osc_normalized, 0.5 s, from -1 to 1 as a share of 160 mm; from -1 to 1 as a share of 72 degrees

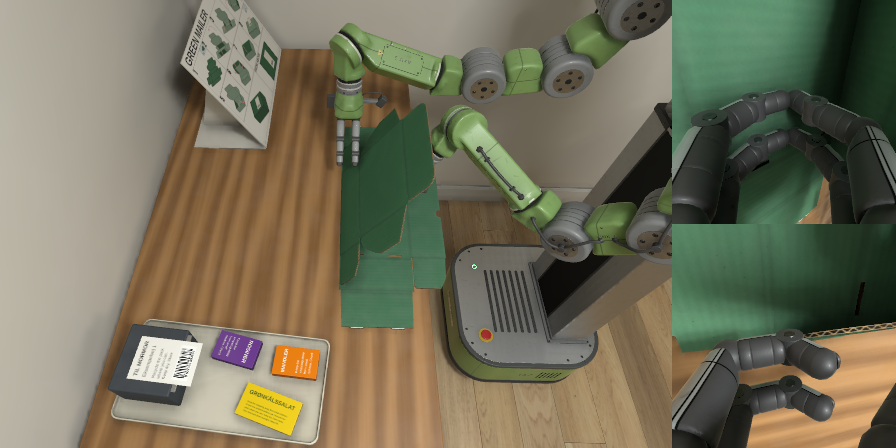R 614 -170 29, 0 22 -98, 1 98 22, 71, tips 18 19 95, 18 105 127, -18 103 128, -18 22 98. L 529 -39 16, 60 1 -80, 80 0 60, 0, tips 18 9 146, 18 -3 143, -18 -2 144, -18 10 147. Base. Camera 625 634 867, 1 -55 -83, -100 -2 0

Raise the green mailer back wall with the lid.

[-0.078, -0.003, -0.051, 0.000, 0.000, 0.000, -0.02, 0.000, 0.038, -0.008, 0.000, 0.000, 0.000, 0.000, 0.000, 0.000, 0.000, 0.000, 0.000, 0.000, 0.000, 0.000, 0.000, 0.000, 0.000, 1.00, 0.000, 0.000, 0.000, 0.000, 0.000, 0.000, 0.000, -0.006, 0.000, 0.000, 0.000, 0.000, 0.000, 0.000, 0.000]
